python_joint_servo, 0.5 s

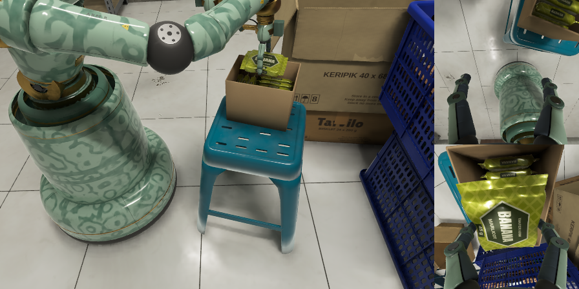R joints 92 2 -66 63 60 -100 -22, 544 33 581, 5 -2 -100, 24 97 0, 71, tips 0 -42 97, 0 40 97. L joints 93 52 -75 123 -98 97 -20, 405 141 600, 0 0 -100, 0 -100 0, 83, tips 0 50 96, 0 -49 97. Torso joints 36. Camera 511 -585 973, -10 65 -75, 99 10 -5
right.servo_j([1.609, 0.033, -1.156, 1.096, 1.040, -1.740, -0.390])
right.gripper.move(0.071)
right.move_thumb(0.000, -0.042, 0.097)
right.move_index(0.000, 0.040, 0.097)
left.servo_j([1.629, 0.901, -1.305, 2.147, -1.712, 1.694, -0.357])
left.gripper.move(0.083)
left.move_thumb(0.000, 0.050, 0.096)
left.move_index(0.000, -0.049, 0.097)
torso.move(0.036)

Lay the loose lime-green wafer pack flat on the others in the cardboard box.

right.servo_j([1.600, 0.023, -1.161, 1.082, 1.032, -1.725, -0.393])
right.gripper.move(0.056)
right.move_thumb(0.000, -0.036, 0.098)
right.move_index(0.000, 0.030, 0.098)
